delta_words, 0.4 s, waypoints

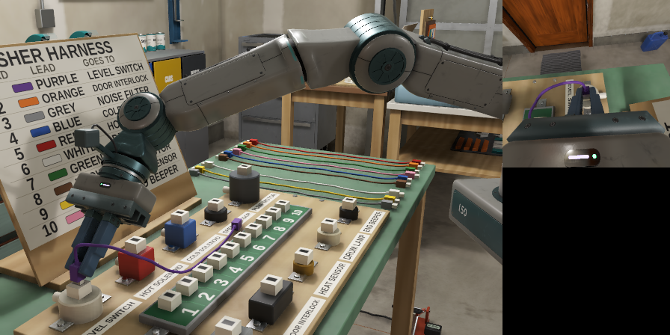R -223 337 638, -32 72 -62, -89 0 45, 13. Base. Camera 417, 0 30 95, 100 0 0

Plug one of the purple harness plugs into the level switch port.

R left 2 down 15 near 3 tipaway 0 close 13 B500500500
